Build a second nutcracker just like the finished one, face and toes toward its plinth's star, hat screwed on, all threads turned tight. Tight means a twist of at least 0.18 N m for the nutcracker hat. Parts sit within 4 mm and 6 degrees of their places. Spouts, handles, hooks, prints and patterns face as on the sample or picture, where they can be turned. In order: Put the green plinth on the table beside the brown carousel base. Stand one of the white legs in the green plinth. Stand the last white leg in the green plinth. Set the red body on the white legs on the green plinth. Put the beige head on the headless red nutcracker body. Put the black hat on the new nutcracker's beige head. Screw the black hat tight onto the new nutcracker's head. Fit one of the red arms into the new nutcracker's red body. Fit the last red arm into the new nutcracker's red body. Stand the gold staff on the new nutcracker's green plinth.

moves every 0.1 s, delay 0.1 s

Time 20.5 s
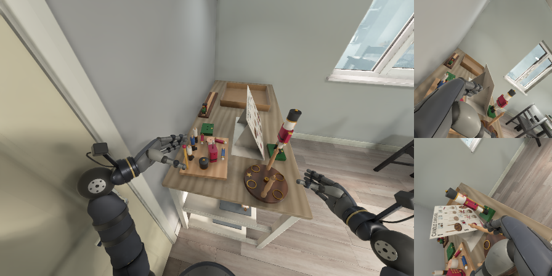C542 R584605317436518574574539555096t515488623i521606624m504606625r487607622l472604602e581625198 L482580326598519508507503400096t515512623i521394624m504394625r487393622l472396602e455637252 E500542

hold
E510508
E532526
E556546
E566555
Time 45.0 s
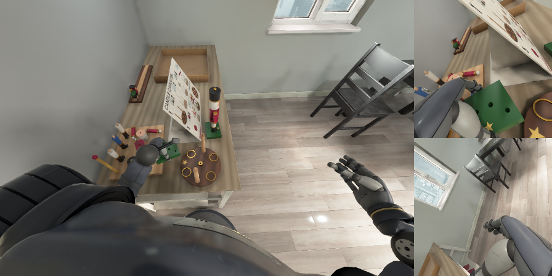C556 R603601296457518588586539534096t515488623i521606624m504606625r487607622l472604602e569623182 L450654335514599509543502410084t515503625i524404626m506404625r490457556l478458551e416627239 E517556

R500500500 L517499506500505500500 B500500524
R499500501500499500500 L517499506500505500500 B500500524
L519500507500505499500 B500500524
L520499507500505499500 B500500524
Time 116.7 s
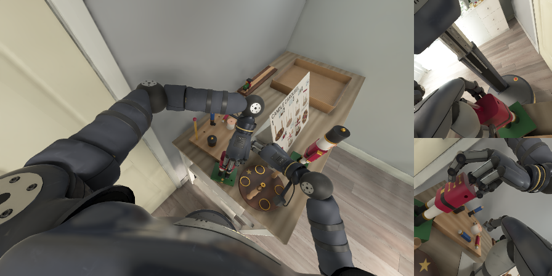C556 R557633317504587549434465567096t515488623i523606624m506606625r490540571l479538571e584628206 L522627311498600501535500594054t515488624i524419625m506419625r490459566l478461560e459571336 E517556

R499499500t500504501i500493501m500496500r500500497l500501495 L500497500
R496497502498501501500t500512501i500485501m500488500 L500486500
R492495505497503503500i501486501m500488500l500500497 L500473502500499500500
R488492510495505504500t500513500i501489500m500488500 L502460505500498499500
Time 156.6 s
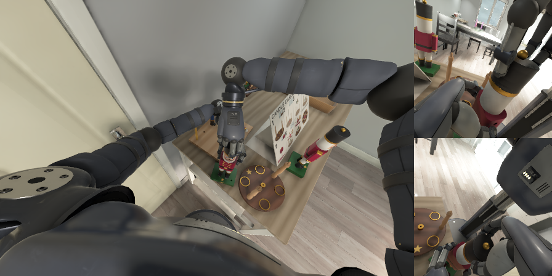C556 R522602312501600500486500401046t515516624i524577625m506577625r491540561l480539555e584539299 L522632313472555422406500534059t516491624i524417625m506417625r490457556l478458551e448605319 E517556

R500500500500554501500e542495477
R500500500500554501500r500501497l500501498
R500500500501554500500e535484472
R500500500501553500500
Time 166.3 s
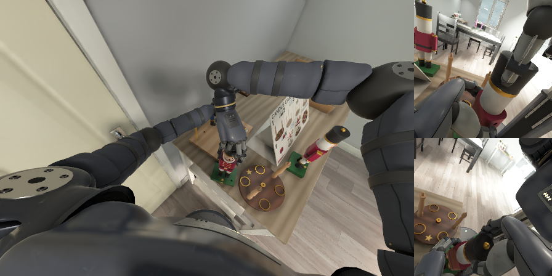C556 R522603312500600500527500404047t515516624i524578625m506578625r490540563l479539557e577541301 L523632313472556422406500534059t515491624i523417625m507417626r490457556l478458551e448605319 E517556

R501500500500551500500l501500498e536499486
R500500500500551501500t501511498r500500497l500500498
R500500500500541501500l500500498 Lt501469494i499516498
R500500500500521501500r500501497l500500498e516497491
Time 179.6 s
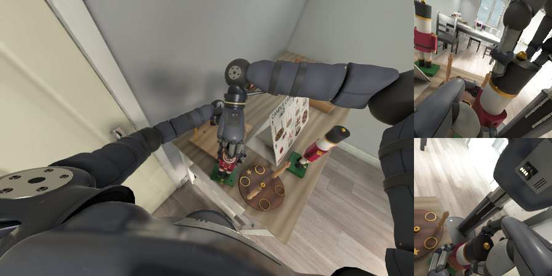C556 R522603312500600500482500402045t515516625i524576625m506577625r490540561l480539555e586541298 L522632313472556422406500534059t515491624i524417625m506417625r490457556l478458551e447605319 E517556

Rt503530492r500501497l500500498
hold
Rr500501498l500501498
hold
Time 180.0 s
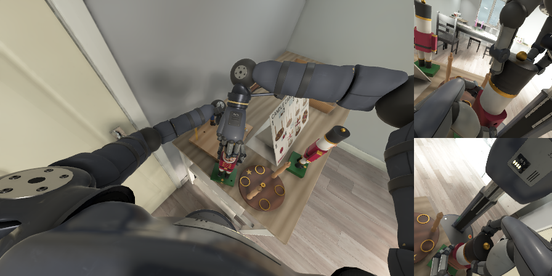C556 R522603312500600500474500403045t515516624i524576625m506577625r490541558l479539553e590542297 L523632313472556422406500534059t515491624i524417625m506417625r490457556l478458551e448605319 E517556

R500500499500503500500
R500500499500518500500r499501499l500501499e514498493
R500500500500532500500
R501500500500524501500
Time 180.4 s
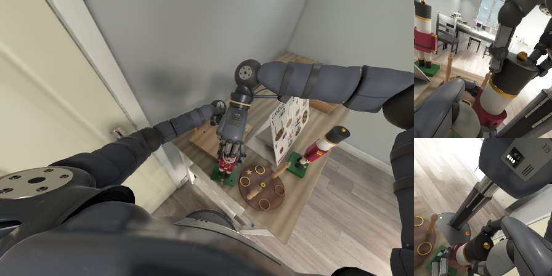C556 R522603312500600500463500407045t514516624i524576625m506577626r490542557l478541551e592542296 L523632313472556422406500534059t515491624i524417625m506417625r490457556l478458551e448605319 E517556

R501500500500509501500e508498495
Rt506530492r500501499l500501500
hold
hold
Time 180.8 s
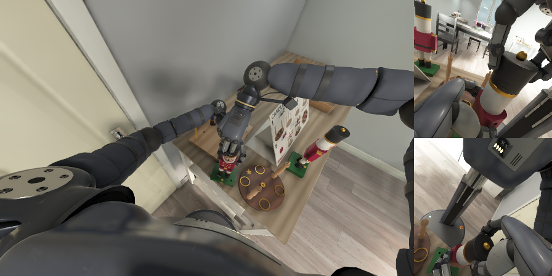C556 R522603312500600500444500417045t515516624i524576625m507577626r490543556l478542551e597541293 L523632313472556422406500534059t515491624i524417625m506417625r490457556l478458551e448605319 E517556

hold
R501500499500519500500
R500500500500534500500e526494482
R501500500500525500500
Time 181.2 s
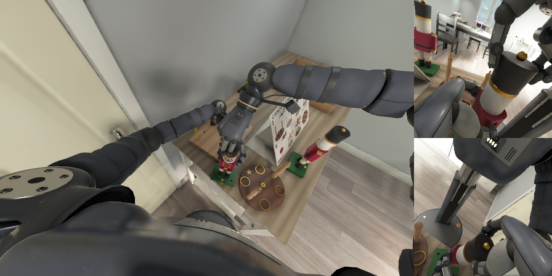C556 R522603312500600500430500429045t513516624i524576625m507577626r490543556l478542551e600541291 L523632313472556422406500534059t515491624i524417625m506417626r490457556l478458551e448605319 E517556

hold
R500500500500502500500
hold
R500500500500502500500
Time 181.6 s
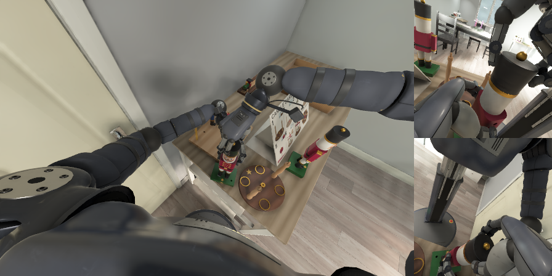C556 R522603312500600500420500440045t514516624i524576625m507577626r490543556l478542551e604539288 L523632313472556422406500534059t515491624i524417625m506417626r490457556l478458551e448605319 E517556

R501500500500508500500t507530492m499485495
R501500500500514500500
R500500499500510500500
R500500499500504500500
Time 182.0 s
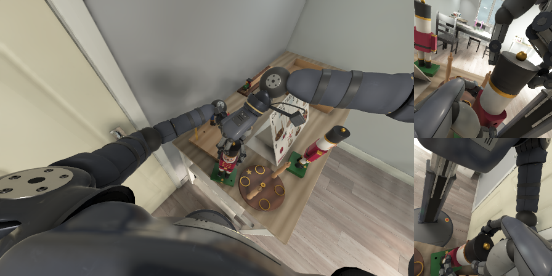C556 R522603312500600500413500450045t514516624i524576625m506577625r490543556l478542551e606539286 L523632313471556422406499534059t515491624i524417625m506417626r490457556l478458551e448605319 E517556

hold
hold
R501500500500503500500
R501500500500505500500t508530493e502494497
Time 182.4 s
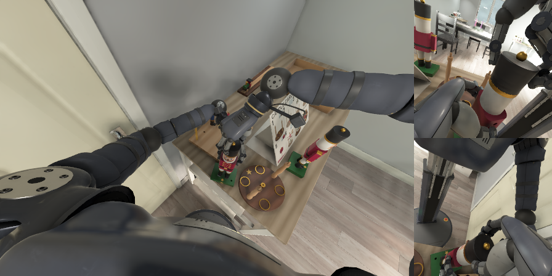C556 R522603312500600500413500451045t514516624i524576625m506577625r490543556l478542551e606539286 L523632313471556422406499534059t515491624i524417625m506417626r490457556l478458551e448605319 E517556

R500500499500504500500e501495498
hold
R500500500
hold
R500500500500502500500t509530493
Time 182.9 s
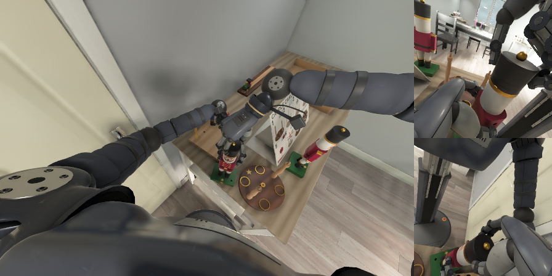C556 R522603311500600500411500455045t514516624i524576625m506577625r490543556l478542551e607537285 L523632313471556422406499534059t515491624i524417625m506417626r490457556l478458551e448605319 E517556

R500500500500509500500
R501500500500514500500
R501500499500511500500
Rt510530492
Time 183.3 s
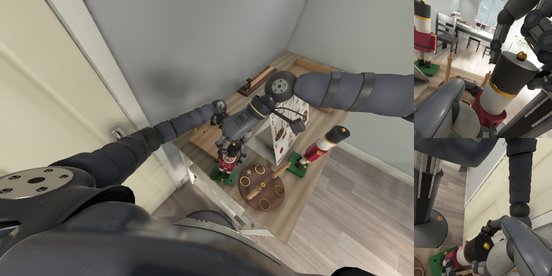C556 R522603311500600500406500466045t514516624i524576625m506577625r490543556l478542551e609536283 L523632313471556422406499534059t515491624i524417625m506417626r490457556l478458551e448605320 E517556

hold
hold
R500500500500508500500
R501500499500514500500e506490492
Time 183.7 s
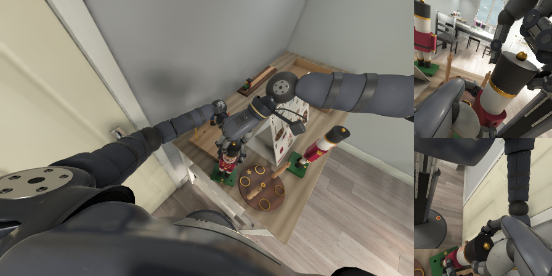C556 R522603311500600500406500467045t513516624i524576625m506577625r490543556l478542551e609536283 L523632313471556422406499535059t515491624i524417625m506417626r490457556l478458551e448605319 E517556

R501500499500510500500
Rt512530492
R500500500500502500500
hold
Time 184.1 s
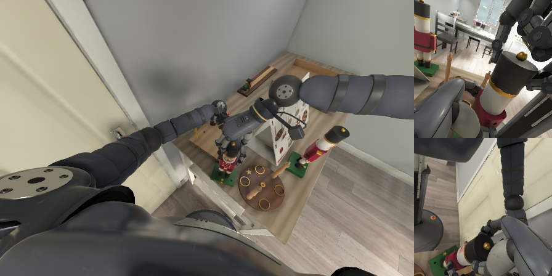C556 R522603311500600500402500478045t513517624i525576625m506577625r490543556l478542551e610534281 L523632313471556423406499535059t515491624i524417625m506417626r490457556l478458551e448605320 E517556

R501500500500500500500 Lt503469495m500515496
R501501500500489500500
R500501500500480500500 Lt502476497i498512499m500512497
R500503501500485500500 Lt500492500i499504500m499504500
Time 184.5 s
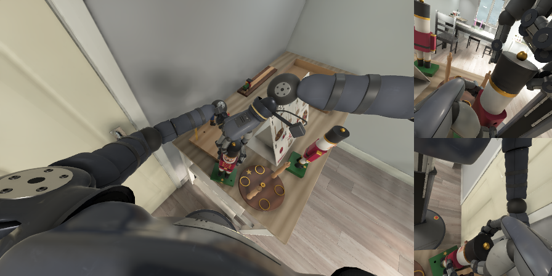C556 R522603311500600500406500467045t517517624i524576625m506576625r490543556l478542551e610536282 L523632313471556423406499535059t516491624i524417625m507417625r490457556l478458551e448605320 E517556

R500504500 Lt499501500i500499500m500499500
Rt503530492i498483496 Lt499502500i500498500m500498500
Lt499503500i500498500m500497500
Rt501530493m500487497 Lt499504500i500497500m500497500
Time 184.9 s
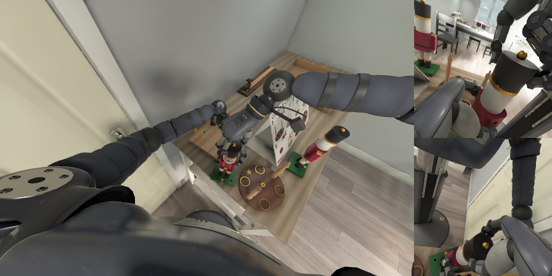C556 R522604311500600500409500459044t521516624i524576625m506575625r490543556l478542551e608538285 L523632313471556422406499534064t515493624i524414625m507414626r490457556l478458551e448605320 E517556

Lt500506500i500494500m499494500r500502503l500502504
Lt500504500i500496500m499496500r500501503l500501503
Rt500530493i498484497 Lt500501500m500498500r500502506l501502506
Lr500500504l501500503e505509493
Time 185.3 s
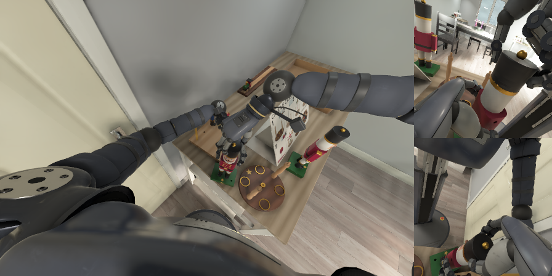C556 R522603311500600500409500459044t521516624i524576625m505575625r490543556l478542551e608538284 L523632313472556422406500534074t515498624i524409625m506409626r490458559l478460554e448605319 E517556

Rt499530492e499498500 Lr500500504l500500503e510516487
Lr500500502l500500502e512517484
Lr500500502e514515484
Rt499530493 Le515514484
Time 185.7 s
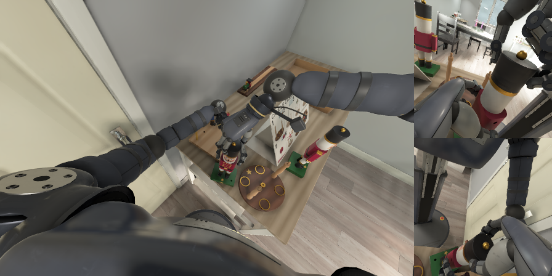C556 R522603311500600500409500459045t519516624i523576625m505575625r490543556l478542551e608537284 L523632313472556422406500534074t515497624i524409625m507409626r490459564l478460558e451610315 E517556

Lr500500501l501500501e516512484
Lr500501501e513509488
Rt498530492
Lr500501501l500501501
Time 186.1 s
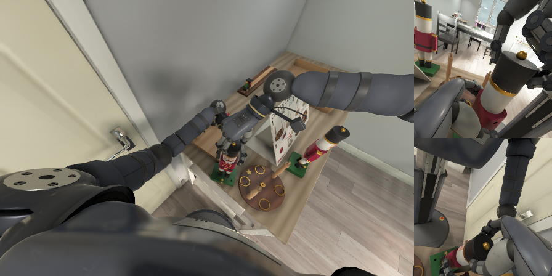C556 R522603311500600500409500459045t518516624i523576625m505576625r490543556l478542551e608537284 L523632313472556422406500534074t515497624i524409625m507409626r490459565l479460559e457616308 E517556

hold
hold
L501499502
L504495511e502488513
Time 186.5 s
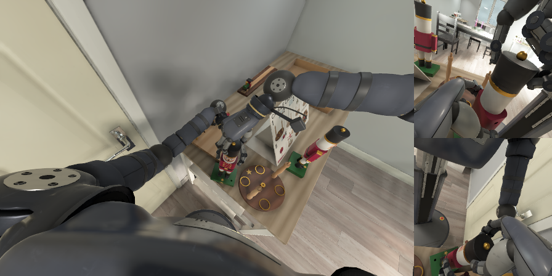C556 R522603311500600500409500459045t516517624i523576625m505576625r490543556l478542551e608537284 L523632313472556422406500534074t515497624i524409625m507409626r490460566l478461560e457616308 E517556

L508491521e503478523
L510491526504497496500e498479522
L509494522508493492500t500495500i500504500m500504499e489487515
L506498514511491490500i500505500m500505499e478494508
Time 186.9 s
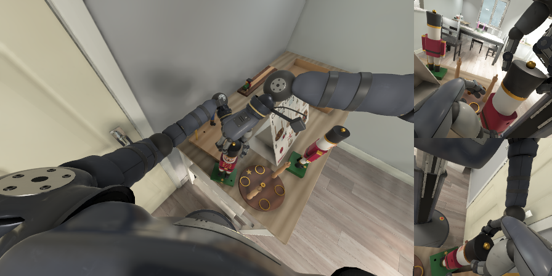C556 R522603311500600500409500459045t516517624i523576625m505576625r490543556l478542551e608537284 L526629322476560424405502531073t515497624i524409625m507409626r490460566l478461560e458609315 E517556

Rt500529493m501486496 L503501507511490489500t500495500i500505500m500505500e474502500
L502504504511490489500t500497500i500502500m500502500e474509492
L502505504511489489500t501487500i499506500m499506500r500500498l501499498
L501506504510489488500t500495500i500503500m500503500r500499500l501500500
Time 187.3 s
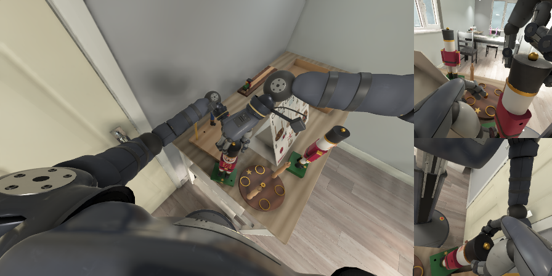C556 R522603311500600500409500459045t515517624i523576625m506576625r490543556l478542551e608537284 L528630325495573432403512520063t515492624i524414625m507414625r490460566l478461560e448609316 E517556

L499507503510489488500t500501500i500501500m500501500r500500501
L498508503510489488500i500498500m500498500r500500501l500500501
L498509502509489488500
L497511502508488488500t500502500i500499500
